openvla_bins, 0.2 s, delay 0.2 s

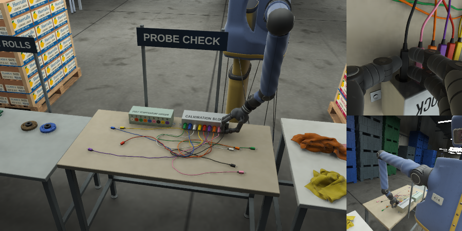R 323 88 1852, -55 66 52, -82 -55 -16, 7, tips 0 -15 175, 15 15 178, -15 15 177. Base. Camera 1123, 0 -84 -54

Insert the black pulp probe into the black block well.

128 130 126 128 128 128 13 128 115 134 128 139 132 128 138 132 128 128 128
